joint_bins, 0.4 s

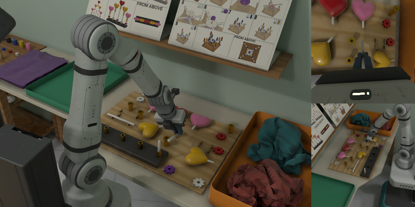R joints 21 7 139 150 -10 6, 447 -171 869, 37 -24 -90, -2 -97 25, 9. Torso joints 391. Base. Camera -497 -480 1685, 75 33 -57, 41 -91 2

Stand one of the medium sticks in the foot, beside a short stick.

103 120 118 130 64 103 0 128 128 128 128
